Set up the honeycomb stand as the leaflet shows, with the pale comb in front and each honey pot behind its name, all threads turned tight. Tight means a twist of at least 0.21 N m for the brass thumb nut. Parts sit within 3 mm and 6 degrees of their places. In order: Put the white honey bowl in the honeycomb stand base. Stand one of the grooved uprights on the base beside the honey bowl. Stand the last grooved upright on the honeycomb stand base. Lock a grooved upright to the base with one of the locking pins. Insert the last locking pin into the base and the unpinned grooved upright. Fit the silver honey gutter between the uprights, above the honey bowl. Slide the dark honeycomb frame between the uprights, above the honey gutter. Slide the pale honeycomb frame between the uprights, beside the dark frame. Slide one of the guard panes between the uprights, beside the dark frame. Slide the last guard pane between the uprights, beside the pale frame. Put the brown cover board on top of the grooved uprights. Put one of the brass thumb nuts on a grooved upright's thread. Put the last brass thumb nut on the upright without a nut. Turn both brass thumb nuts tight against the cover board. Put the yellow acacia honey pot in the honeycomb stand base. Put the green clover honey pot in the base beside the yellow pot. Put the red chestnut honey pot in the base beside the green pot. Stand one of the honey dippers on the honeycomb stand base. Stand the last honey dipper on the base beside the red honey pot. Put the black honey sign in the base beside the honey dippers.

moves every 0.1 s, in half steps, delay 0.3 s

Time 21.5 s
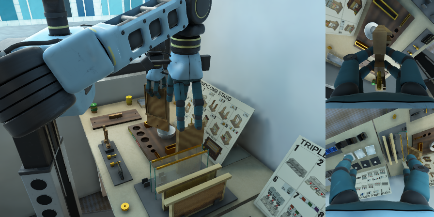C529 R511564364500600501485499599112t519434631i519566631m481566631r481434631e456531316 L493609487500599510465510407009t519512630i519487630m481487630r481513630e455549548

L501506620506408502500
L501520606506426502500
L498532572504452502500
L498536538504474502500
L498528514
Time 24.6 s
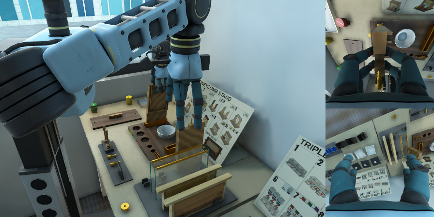C529 R511564364500600500485500599112t519434631i519566631m481566631r481434631e456531317 L493620519492600506545509411009t519513630i519487630m481487630r481513630e435554559

L480518508496500492500
L486520504
L494520502t500480490
L498520500
hold
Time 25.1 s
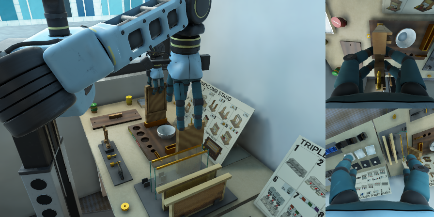C529 R511564364500600500485500599112t519434631i519566631m481566631r481434631e456531317 L490624521499600501546502411009t519512630i519487630m481487630r481513630e427555561

hold
hold
hold
L498500500
Lt500485493i500526486m500525487r500475486
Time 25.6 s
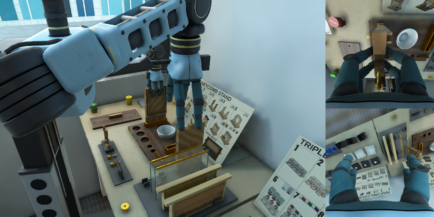C529 R511564364500600500485500599112t519434631i519566631m481566631r481434631e456531317 L489627521499600501546502411009t519513630i519487630m481487630r481513630e427556561

L498502500t500495498i500509497m500509497r500491497
Lt500501500i500499500m500499500r500501500
Lt500503500i500497500m500497500r500503500
Lt500505500i500495500m500495500r500505500
Lt500510501i500490500m500490500r500511500
Lm500492500
Li500494500r500506500
Li500498500
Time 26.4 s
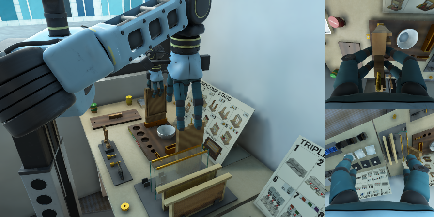C529 R511564364500600500485500599112t519434631i519566631m481566631r481434631e456531317 L489627521499600501546502411019t519517630i519482631m481482630r481517631e427556561

hold
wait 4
L498496500
L498476500
L498452500
L498430498
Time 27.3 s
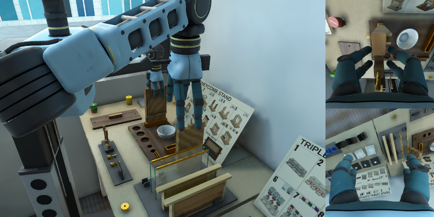C529 R511564364500600500485500599112t519434631i519566631m481566631r481434631e456531317 L489627521499600501546502411033t519525631i519475631m481475631r481525631e427556561

L498416496t500501500i500499500m500499500r500501500e494478502
L498404492e500474498
L500396486500500500500t500501500e508472498
L504406466e526474494
L512422442
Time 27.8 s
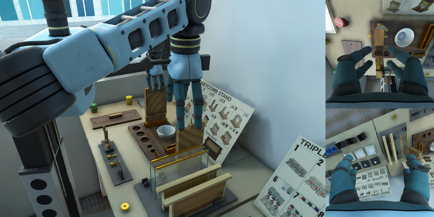C529 R511564364500600500485500599112t519434631i519566631m481566631r481434631e456531317 L489617521499600501546501411034t519525631i519475631m481475631r481525631e425554561

L527450412
L545470386498500500500
L559484368
L569492358
L575494354e631478407
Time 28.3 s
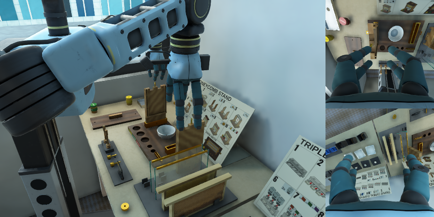C529 R511564364500600500485500599112t519434631i519566631m481566631r481434631e456531317 L493598510500600502546502411035t519526631i519474631m481475631r481525631e438547558

L577496354
L579498354
L579502354496500496500
L577508354
L571518356
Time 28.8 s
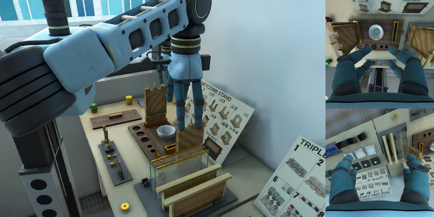C529 R511564364500600500485500599112t519434631i519566631m481566631r481434631e456531317 L509596480498600501546502411035t519526631i519474631m481474631r481526631e465543538

L561532366
L547550380
L529572406
L516586432
L504586462
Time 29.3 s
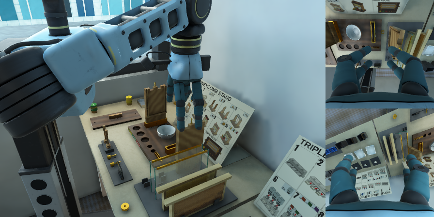C529 R511564364500600500485500599112t519434631i519566631m481566631r481434631e456531317 L524600449498600500546501411035t519526631i519474631m481474631r481526631e480546508

L500572482
L498546496
hold
hold
hold
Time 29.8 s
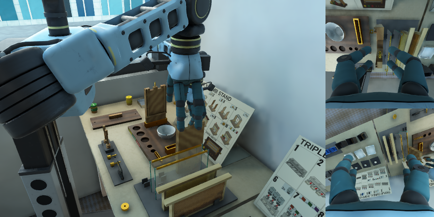C529 R511564364500600500485500599112t519434631i519566631m481566631r481434631e456531317 L527615437499600500546501411035t519526631i519474631m481474631r481526631e482553498

hold
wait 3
L496498504
hold
hold
hold
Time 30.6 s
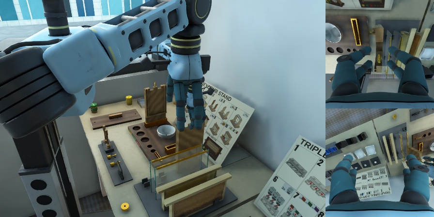C529 R511564364500600500485499599112t519434631i519566631m481566631r481434631e456531317 L527618437500600500546500411035t519526631i519474631m481474631r481526631e482554499

L498514502
L498530504
L498544504
L496550502
L496548502
L496540502t500494500i500506500m500505500r500495500
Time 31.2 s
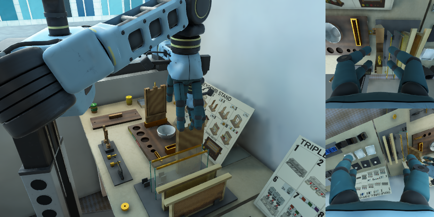C529 R511564364500600500485499599112t519434631i519566631m481566631r481434631e456531317 L527621437500600500546500411035t519526631i519474631m481474631r481526631e482556498

L496528502t500488500i500512500m500511500r500489500
L498516502t500488500i500512500r500489500
Lt500495500i500507500m500510500r500490500
Lt500495500i500505500m500504500r500496500
Lt500498500i500501500m500499500r500500499
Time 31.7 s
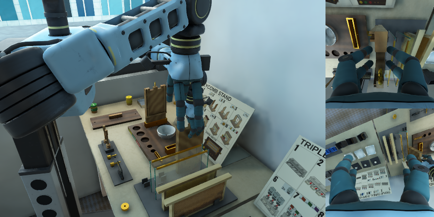C529 R511564364500600500485500599112t519434631i519566631m481566631r481434631e456531317 L527629437500600500546500411025t519520631i519479631m481479631r481521631e482559498

Lt500490496i500514494m500512495r500487495
Lt500483492i500525487m500524488r500476488
Lt500481490i500529484m500527485r500474486
Lt500483491i500527485m500525486r500476487
Lm500525487r500477488
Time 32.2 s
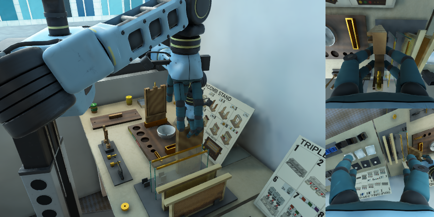C529 R511564364500600500485499599112t519434631i519566631m481566631r481434631e456531317 L527630437500600500546500411011t519513631i519486631m481486630r481513630e482560498

Lr500476487
Lt500482491i500528484m500526486r500475486
Li500529484m500527485r500474486
hold
hold
L496496500
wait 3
L496474502
L496452504
L494430516
L488420534496500500500
L476422568492502500500
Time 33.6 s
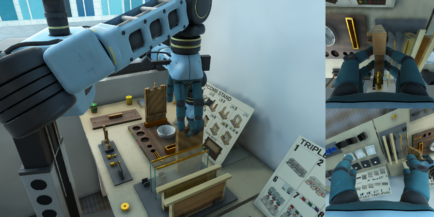C529 R511564364500600500485499599112t519434631i519566631m481566631r481434631e456531317 L527628437500600500546500411010t519512630i519486631m481486630r481512630e482560498

L467428602488502500500
L459438630484500500500
L455450640482500500500
L459474626486500500500e433492624
L465500600490500500500
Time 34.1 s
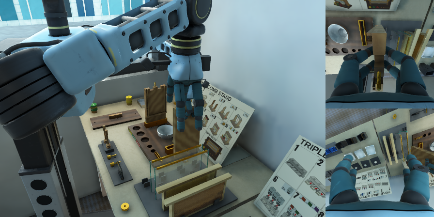C529 R511564364500600501485499599112t519434631i519566631m481566631r481434631e456531317 L523612452501600493545493411010t519512630i519486631m481486630r481512630e478551518

L476524564
L486536536496500502500
L494530516
hold
hold
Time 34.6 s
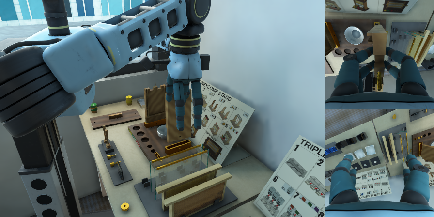C529 R511564364500600500485499599112t519434631i519566631m481566631r481434631e456531316 L517611471502599486545486412010t519512630i519486631m481486630r481512630e467551537

hold
hold
L496508500
L498516500
L498522502
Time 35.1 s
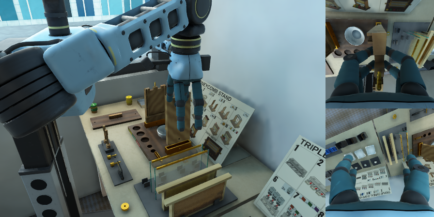C529 R511564364500600500485500599112t519434631i519566631m481566631r481434631e456531316 L516614472501599485545486412010t519512630i519486631m481486630r481512630e466553538

L498518502
L498512502
hold
L498502502
L498500504
